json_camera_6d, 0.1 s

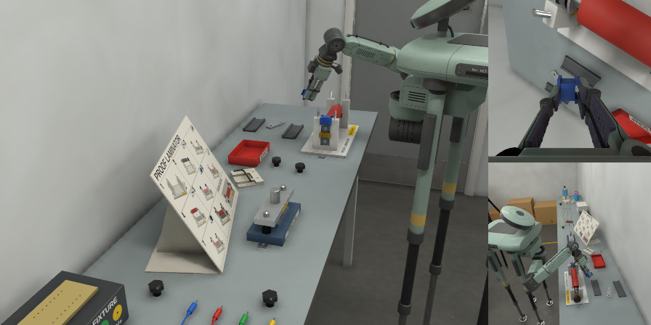R 260 -281 1963, -27 67 69, 10 74 -67, 28. Base. Camera 735, -3 -91 -41
{"arm": {"position": [0.260, -0.281, 1.963], "rotation": [0.957, 0.116, 0.265, 0.096, 0.736, -0.670], "gripper": 0.028}, "base": [0.000, 0.000, 0.000]}

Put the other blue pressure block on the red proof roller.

{"arm": {"position": [0.311, -0.311, 1.974], "rotation": [0.977, 0.209, 0.038, -0.113, 0.663, -0.740], "gripper": 0.020}, "base": [0.000, 0.000, 0.000]}
